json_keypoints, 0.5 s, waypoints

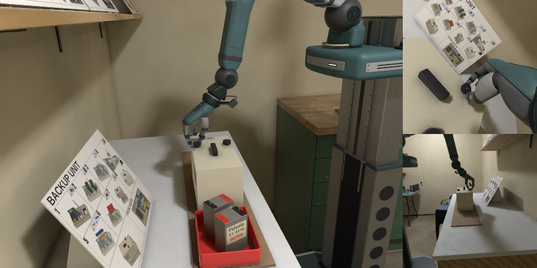R 585 18 185, 1 -2 -100, 100 4 1, 5, tips 3 33 123, 17 63 125, 7 44 71. Camera 784 1007 587, -20 -92 -35, -97 23 -5
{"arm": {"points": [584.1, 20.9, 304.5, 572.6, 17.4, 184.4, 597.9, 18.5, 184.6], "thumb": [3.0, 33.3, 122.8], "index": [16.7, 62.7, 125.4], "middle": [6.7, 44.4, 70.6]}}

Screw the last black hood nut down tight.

{"arm": {"points": [583.4, 18.9, 305.0, 565.4, 16.7, 185.0, 601.5, 17.7, 185.0], "thumb": [17.0, 25.3, 123.8], "index": [14.7, 68.7, 125.4], "middle": [6.6, 44.4, 70.2]}}
